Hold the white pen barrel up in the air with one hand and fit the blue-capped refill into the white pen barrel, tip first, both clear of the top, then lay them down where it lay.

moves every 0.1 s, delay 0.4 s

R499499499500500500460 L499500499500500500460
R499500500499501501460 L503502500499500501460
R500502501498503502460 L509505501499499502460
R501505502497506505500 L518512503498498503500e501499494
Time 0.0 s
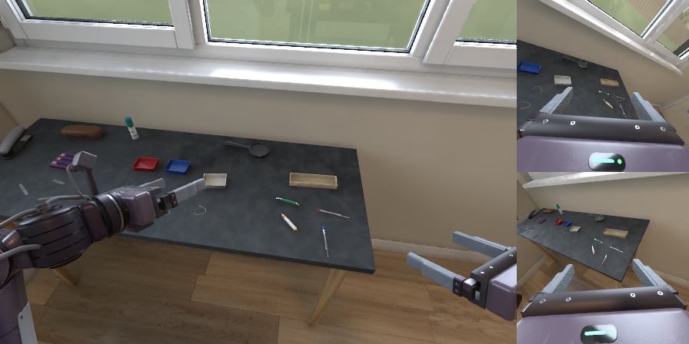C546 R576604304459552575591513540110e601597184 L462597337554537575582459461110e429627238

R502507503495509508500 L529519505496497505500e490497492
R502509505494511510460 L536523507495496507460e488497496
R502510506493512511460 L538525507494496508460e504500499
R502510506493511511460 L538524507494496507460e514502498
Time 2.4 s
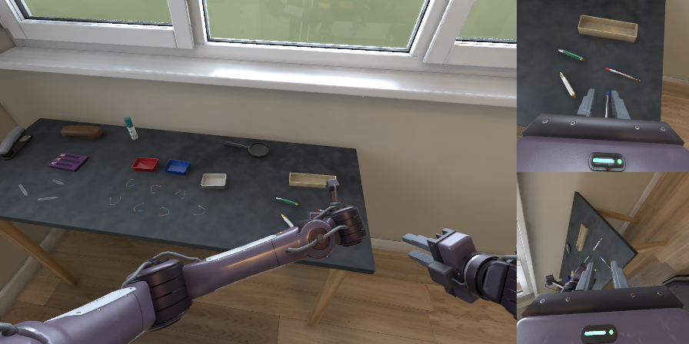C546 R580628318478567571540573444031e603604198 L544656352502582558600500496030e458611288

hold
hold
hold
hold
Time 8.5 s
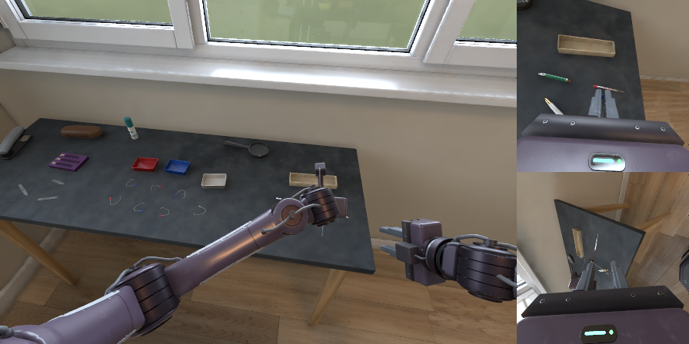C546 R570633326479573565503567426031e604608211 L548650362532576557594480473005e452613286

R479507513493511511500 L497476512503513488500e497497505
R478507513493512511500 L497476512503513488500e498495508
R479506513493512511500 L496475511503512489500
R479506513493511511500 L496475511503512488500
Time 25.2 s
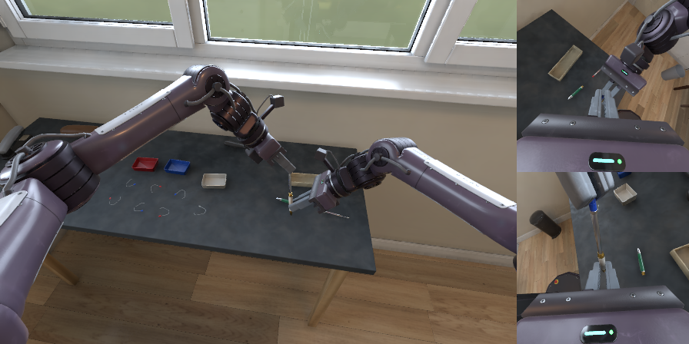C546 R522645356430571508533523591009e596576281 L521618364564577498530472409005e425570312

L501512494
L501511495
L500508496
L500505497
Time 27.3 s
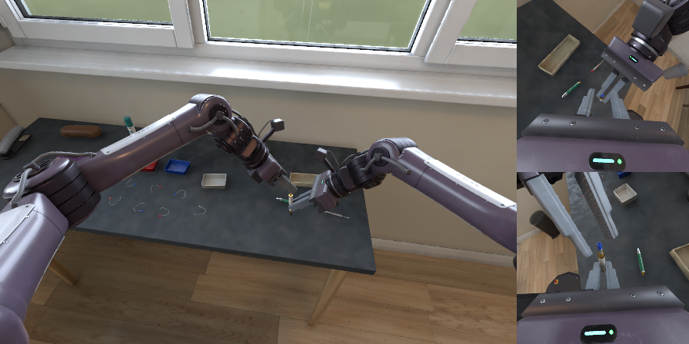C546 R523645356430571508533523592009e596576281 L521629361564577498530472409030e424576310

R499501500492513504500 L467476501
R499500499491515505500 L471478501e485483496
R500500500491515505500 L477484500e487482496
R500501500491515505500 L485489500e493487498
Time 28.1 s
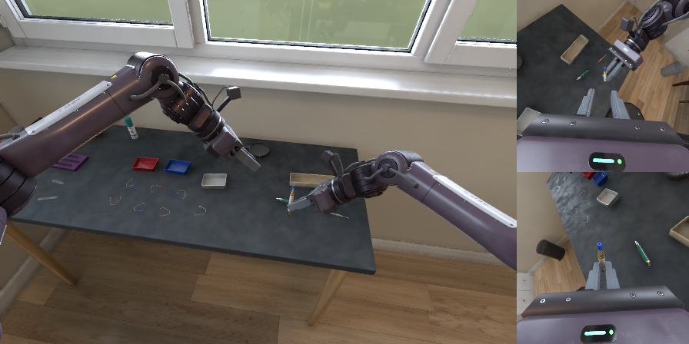C546 R522646357427566517555542572009e600582277 L497610363564577498530472409030e407565306

R499501500491515505500
R499501500491515505500
R500501500490515505500
R500501500491515505500
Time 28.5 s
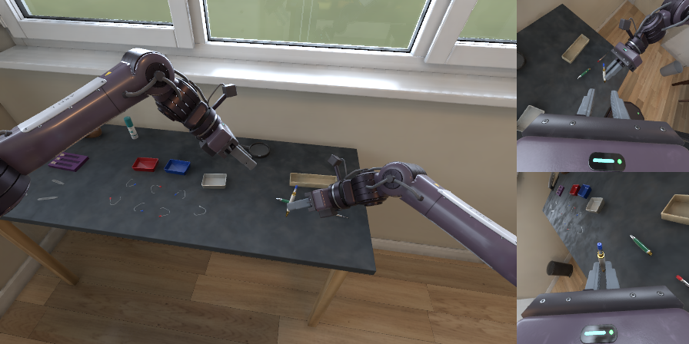C546 R522647357426563525565557551009e601587272 L496610363564577498530472409030e406563305

R500501500491515505500
R500501500491515505500
R500501500491515505500
R501502500491515505500
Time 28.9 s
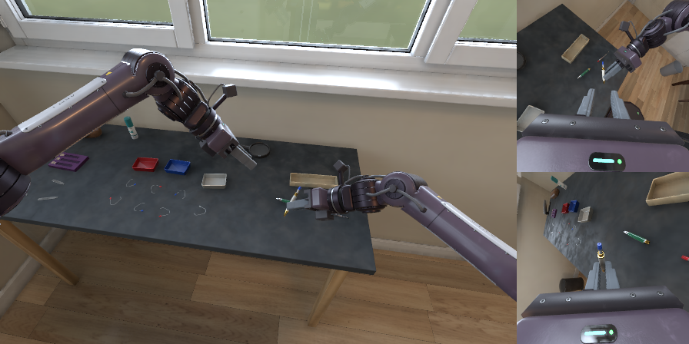C546 R522647358428561533569567526009e602592268 L496610363564577498530472409030e406563305

R501501500491515505500
R501502499490515505500
R500501499491515505500
R500501500491515505500
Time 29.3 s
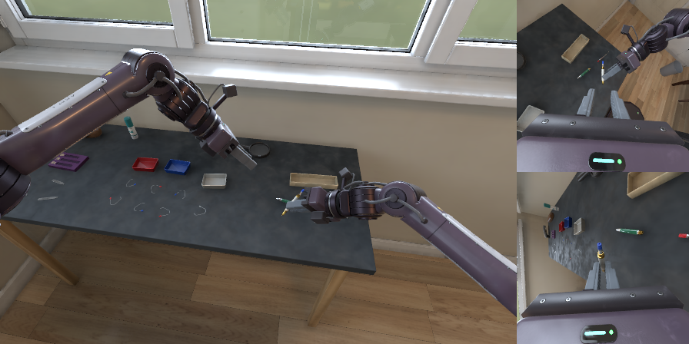C546 R522648359431561539567574503009e602596264 L496610363564577498530472409030e406563305

R500501500491515505500
R500502499491515505500
R500502499491515505500
R501502500491515505500
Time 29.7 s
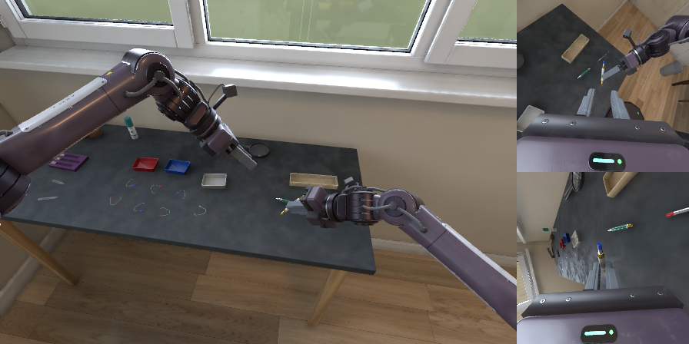C546 R522649359437562547557578474009e602599260 L496610363564577498530472409030e406563305

R501502500491515505500
R501501499491515505500
R500502499490515505500
R501502499490515505500e489509500
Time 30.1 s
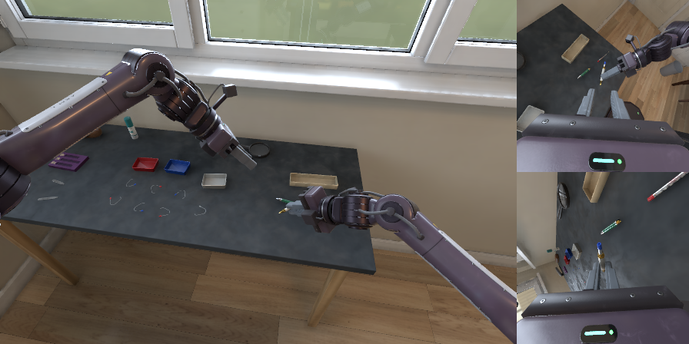C546 R522651359444565552542576451009e600602258 L496610363564577498530472409030e406563305

R501503499491515505500
R501502499491515505500
R501501499491515505500
R501502498491514505500
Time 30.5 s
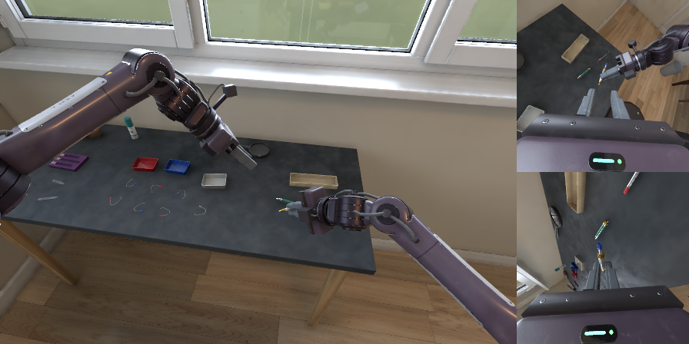C546 R523651360450568554523570432009e597605257 L496610363564577498530472409030e406563306

R501502498491515505500
R501502499490515504500
R500502499490515504500
R501502499491515505500
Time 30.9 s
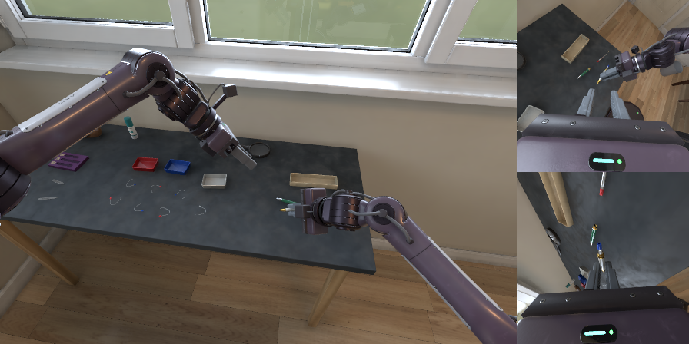C546 R523653359457572555500560420009e594609256 L496610363564577498530472409030e406563306

R501503498491515505500
R500502498491515505500
R500502497491515505500
R501502498491515505500
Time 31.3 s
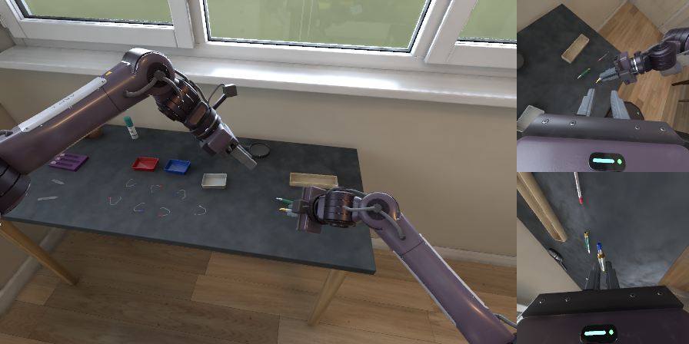C546 R523654359464577553477547415009e589611257 L496610363564577498530472409030e406563305

R501503498491515505500
R500504498491514506500
R500506498492515507500
R500508499494515509500
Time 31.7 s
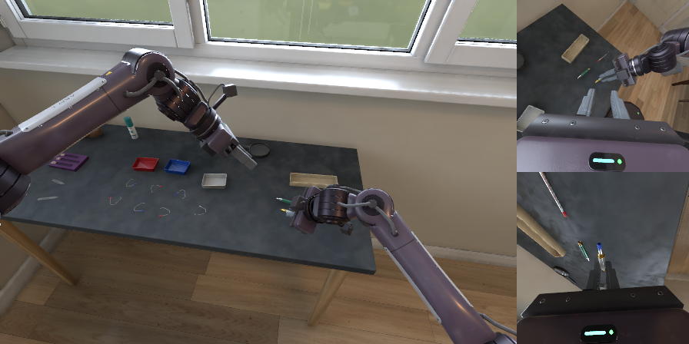C546 R523656359470582549454533417009e584613258 L496610363564577498530472409030e406563305

R500511499496514509500
R500512499497513510500
R500513499499511509500
R500511500501508508500
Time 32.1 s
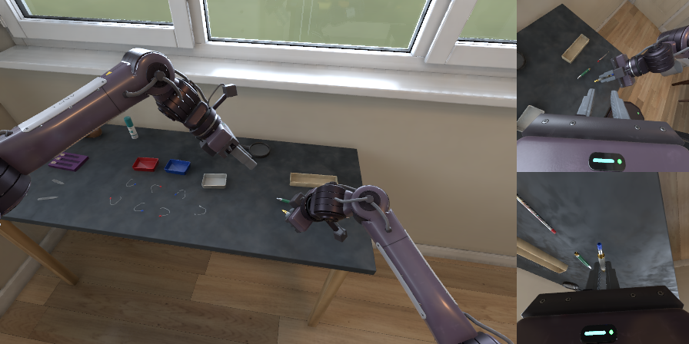C546 R523658358472585545433517427009e578615259 L496610363564577498530472409030e406563305

R500509499501505506500
R501506499501504504500
R500503500
R500502499
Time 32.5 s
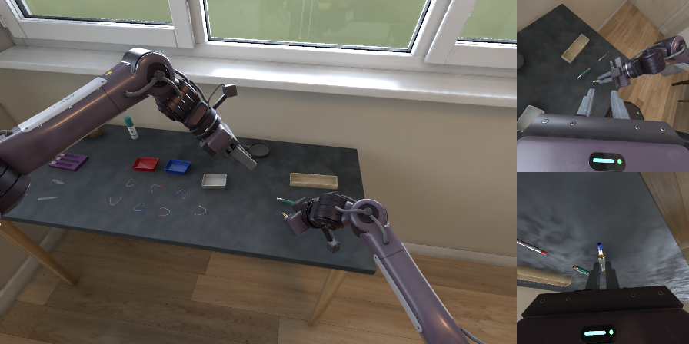C546 R523663359469583547421505439009e576618255 L496610363564577498530472409030e406563305

R500501499
hold
hold
hold
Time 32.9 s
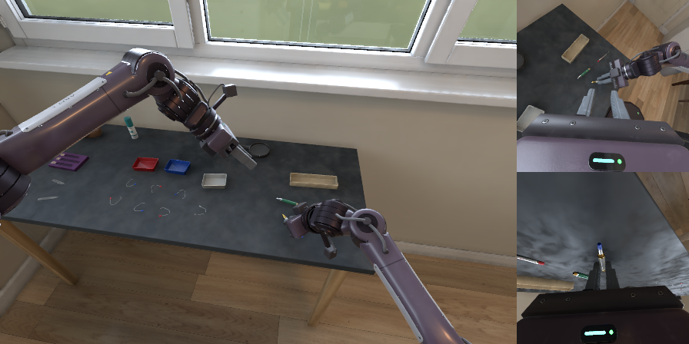C546 R523667359467580550417500444009e576619252 L496610363564577498530472409030e406563306

hold
hold
R501499499 L501499499
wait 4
R501500499500500501527
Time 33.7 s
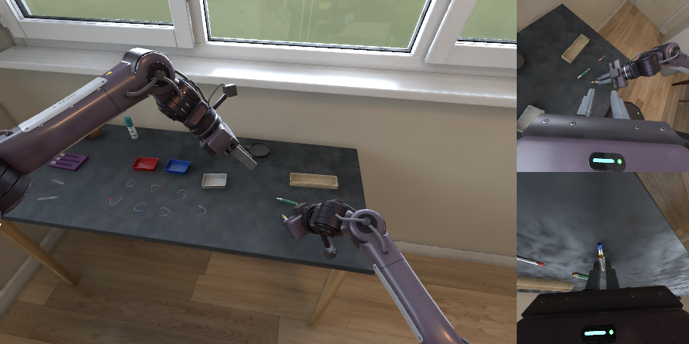C546 R523667359467580550417500444009e576619252 L496609363564577498530472409030e406563306

hold
R500500499500500500500
hold
hold
L501500499
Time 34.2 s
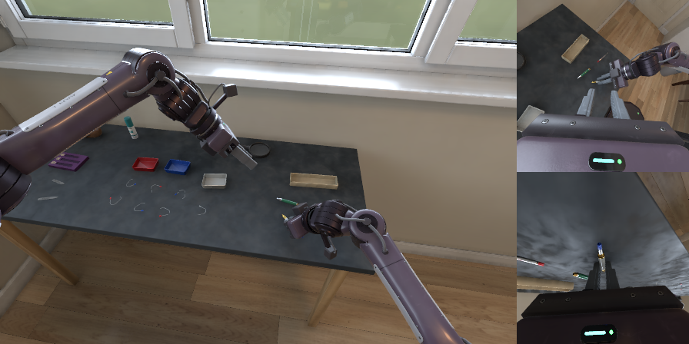C546 R523667359466580550417500444009e576619252 L496609363564577498530472409030e406563306

R501499500
R501494499
R503487497
R507477494
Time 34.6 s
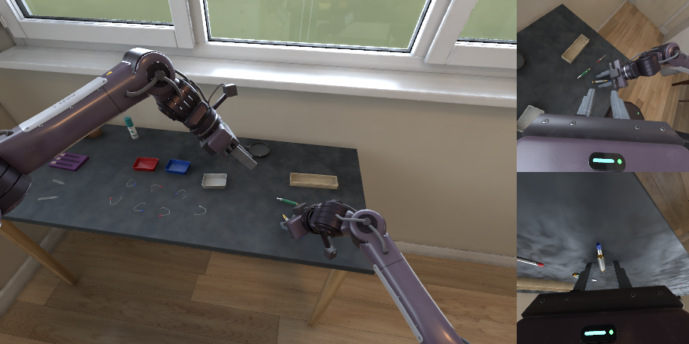C546 R523667359467580549417500444036e576619252 L496609363564577498530472409030e406563306

R511470492
R516467490
R520468489
R523470489
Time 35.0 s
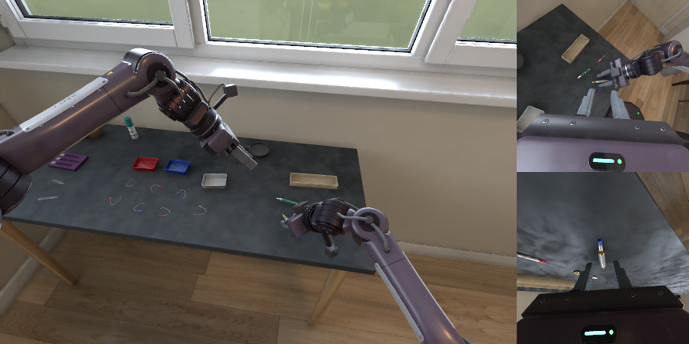C546 R524664359466580550417500444036e576619252 L496610363564577498530472409030e406563306

R523473490
R518480492
R511488494
R505494497
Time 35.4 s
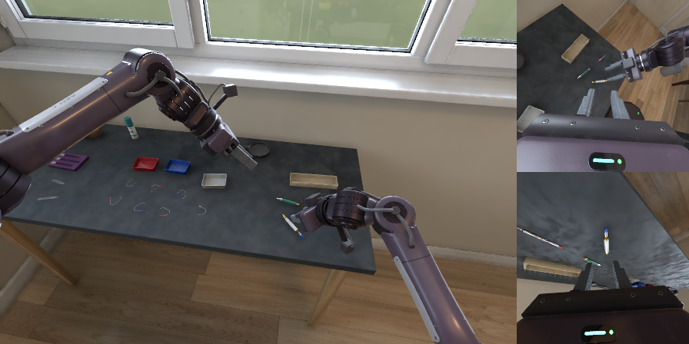C546 R530651355467580550417500444036e578619251 L496610363564577498530472409030e406563306

hold
R500499499
hold
hold
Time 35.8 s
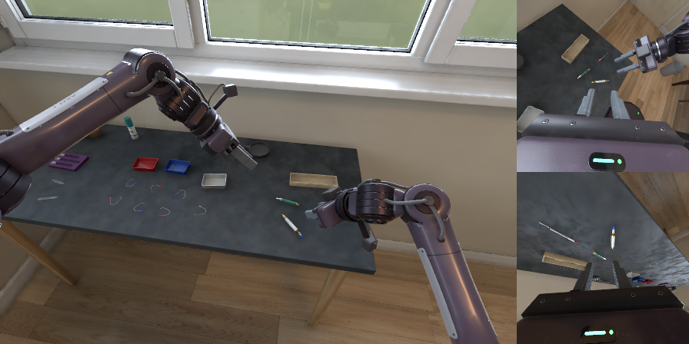C546 R538642351467580550417500444036e581618251 L496610363564577498530472409030e406563306

hold
hold
hold
hold
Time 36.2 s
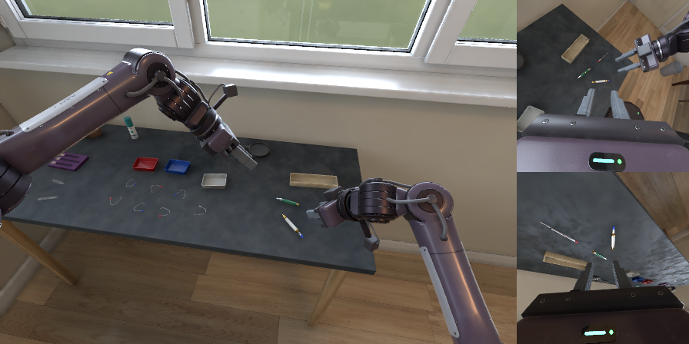C546 R538642351466580549417500444036e581618251 L496610363564577498530472409030e406563306

hold
hold
hold
hold
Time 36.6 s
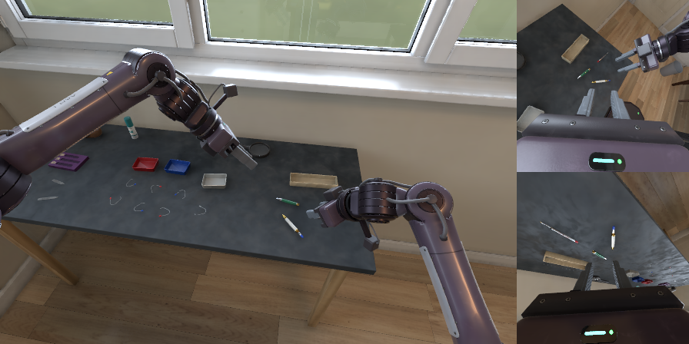C546 R538642351466580549417500444036e581618251 L496610363564577498530472409030e406563306

done
